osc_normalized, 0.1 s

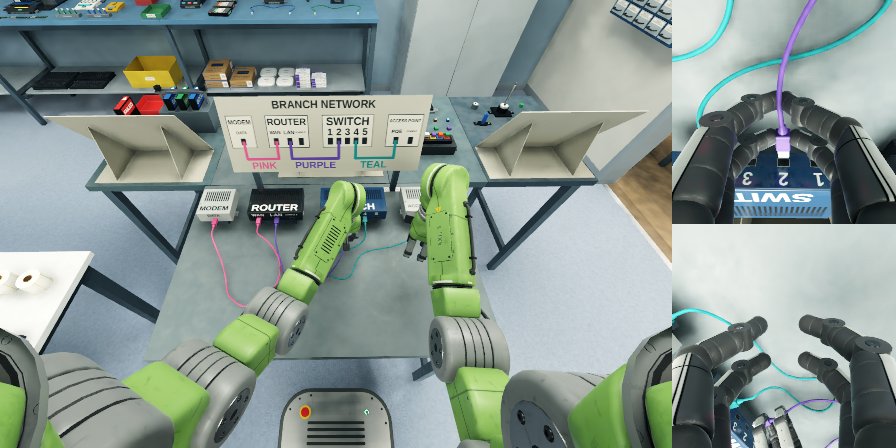R 503 -222 123, 0 0 -100, -94 35 0, 25, tips 18 -21 147, 18 20 147, -18 20 146, -18 -20 146. L 599 -24 46, 25 1 -97, -2 100 1, 0, tips 18 1 147, 18 -8 148, -18 -12 146, -18 11 145. Base. Head 0 54. Camera 107 -1 781, 59 0 -81, 0 -100 0

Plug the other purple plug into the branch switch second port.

[0.000, 0.000, 0.000, 0.000, 0.000, 0.000, 0.59, 0.000, 0.000, 0.000, 0.000, 0.000, 0.000, 0.000, 0.000, 0.000, 0.000, 0.000, 0.000, 0.032, 0.006, 0.000, -0.027, 0.001, -0.055, 0.99, 0.000, 0.000, 0.000, 0.000, 0.000, 0.000, 0.000, 0.000, 0.000, 0.000, 0.000, 0.000, 0.000, 0.000, 0.000, 0.000, 0.000]
